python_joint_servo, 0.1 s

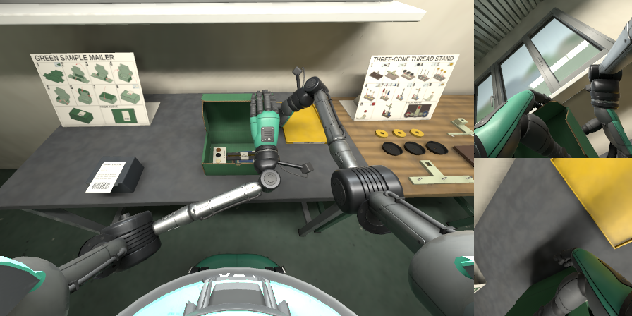R joints 53 9 -10 56 52 -88 78, 633 -84 895, -10 96 -28, 38 -22 -90, 96, tips 17 -12 123, 21 106 124, 4 106 125, -12 107 121, -28 106 101. L joints 35 6 -68 95 -77 -69 87, 532 -91 995, 95 1 -32, -32 -1 -95, 96, tips 15 12 123, 21 -103 125, 4 -106 125, -13 -107 122, -28 -105 102. Torso joints 261. Base. Head 0 47. Camera 125 0 1306, 60 0 -80, 0 -100 0
right.servo_j([0.918, 0.157, -0.177, 0.976, 0.909, -1.535, 1.362])
right.gripper.move(0.096)
right.move_thumb(0.017, -0.012, 0.123)
right.move_index(0.021, 0.106, 0.124)
right.move_middle(0.004, 0.106, 0.125)
right.move_ring(-0.012, 0.107, 0.121)
right.move_little(-0.028, 0.106, 0.101)
left.servo_j([0.604, 0.110, -1.188, 1.665, -1.343, -1.205, 1.512])
left.gripper.move(0.096)
left.move_thumb(0.015, 0.012, 0.123)
left.move_index(0.021, -0.103, 0.125)
left.move_middle(0.004, -0.106, 0.125)
left.move_ring(-0.013, -0.107, 0.122)
left.move_little(-0.028, -0.105, 0.102)
torso.move(0.261)
base.move(0.000, 0.000, 0.000)
head.move(0.000, 0.819)

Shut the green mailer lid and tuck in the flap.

right.servo_j([0.905, 0.163, -0.182, 0.997, 0.915, -1.523, 1.360])
right.move_thumb(0.015, -0.012, 0.123)
right.move_little(-0.028, 0.105, 0.103)
left.servo_j([0.582, 0.118, -1.204, 1.645, -1.363, -1.211, 1.543])
left.move_thumb(0.015, 0.013, 0.123)
left.move_index(0.020, -0.094, 0.127)
left.move_middle(0.004, -0.107, 0.125)
left.move_little(-0.028, -0.104, 0.102)
head.move(0.000, 0.818)
